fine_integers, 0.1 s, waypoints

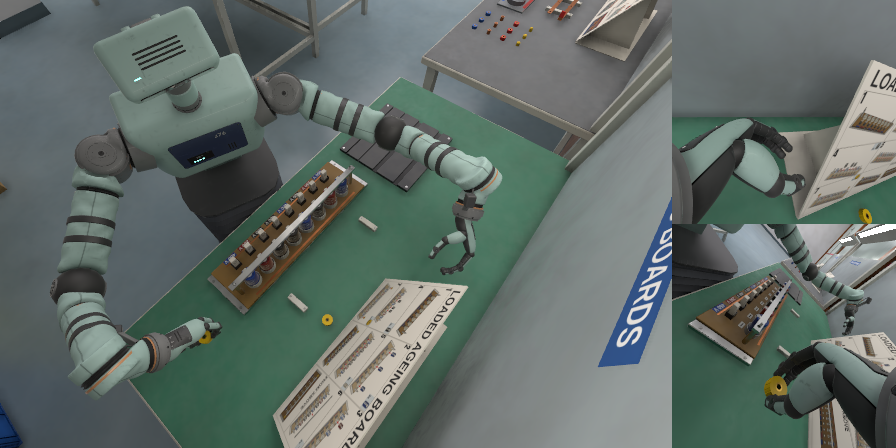R 595 -170 130, 0 0 -100, -17 98 0, 21, tips 12 22 105, 20 55 105, 5 55 105. L 692 360 149, 6 -89 -45, -82 -30 49, 32, tips 13 -17 104, 20 -61 106, 5 -62 105. Base. Camera 822 55 832, -42 18 -89, 45 89 -3
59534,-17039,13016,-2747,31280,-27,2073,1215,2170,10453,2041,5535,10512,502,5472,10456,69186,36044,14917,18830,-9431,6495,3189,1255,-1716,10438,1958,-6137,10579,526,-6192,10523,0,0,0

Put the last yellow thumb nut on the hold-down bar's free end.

59483,-17100,13025,-2596,31345,-52,671,1290,3585,10124,1914,4753,10282,491,4895,10223,70030,35364,14143,18763,-9117,6625,3159,1252,-1748,10406,1955,-6032,10532,524,-6198,10488,16,8,-1
